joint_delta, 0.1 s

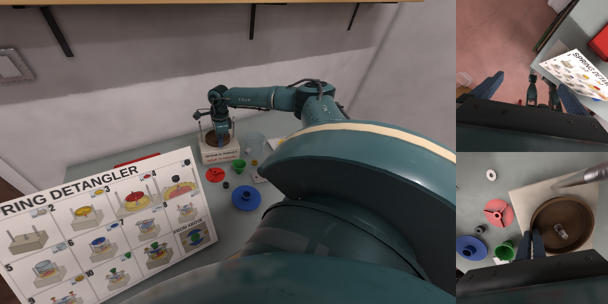R joints 75 70 -86 78 -93 79 -44, 466 -490 94, 0 1 -100, 79 -62 0, 6. L joints 132 42 -112 89 -60 98 -136, 464 230 390, 0 0 -100, 0 -100 0, 110. Torso joints 455. Base. Head -51 41. Camera 82 -65 550, 47 -58 -66, -78 -63 0

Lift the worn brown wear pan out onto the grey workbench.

R500500500500500500500494 B500500500 E501500
